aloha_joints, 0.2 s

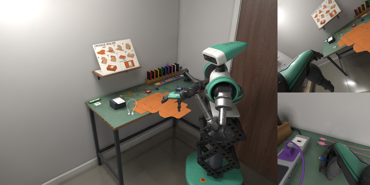R joints 21 34 52 67 -28 -77 90, 270 -817 845, 26 -31 -91, -76 -65 0, 2, tips 18 35 105, 19 60 107, 7 45 62, -10 43 56, -22 42 51. L joints 6 49 46 132 86 -95 -6, 370 342 1124, 24 -13 -96, -84 46 -27, 96, tips 15 12 123, 21 -106 124, 4 -106 125, -13 -107 122, -28 -104 102. Torso joints 268. Base. Camera 305 1521 1763, 22 -88 -42, -97 -22 -4
[0.102, 0.847, 0.796, 2.309, 1.499, -1.663, -0.110, 1.00, 0.015, 0.012, 0.123, 0.021, -0.106, 0.124, 0.004, -0.106, 0.125, -0.013, -0.107, 0.122, -0.028, -0.104, 0.102, 0.369, 0.586, 0.914, 1.174, -0.480, -1.341, 1.567, 0.02, 0.018, 0.035, 0.105, 0.019, 0.060, 0.107, 0.007, 0.045, 0.062, -0.010, 0.043, 0.056, -0.022, 0.042, 0.051, 0.268, 0.000, 0.000, 0.000]

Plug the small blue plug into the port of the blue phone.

[0.101, 0.846, 0.797, 2.308, 1.500, -1.663, -0.112, 1.00, 0.015, 0.012, 0.123, 0.021, -0.106, 0.124, 0.004, -0.106, 0.125, -0.013, -0.107, 0.122, -0.028, -0.104, 0.102, 0.374, 0.592, 0.918, 1.204, -0.476, -1.370, 1.545, 0.00, 0.019, 0.043, 0.102, 0.020, 0.052, 0.104, 0.007, 0.045, 0.062, -0.010, 0.043, 0.056, -0.022, 0.042, 0.051, 0.268, 0.000, 0.000, 0.000]
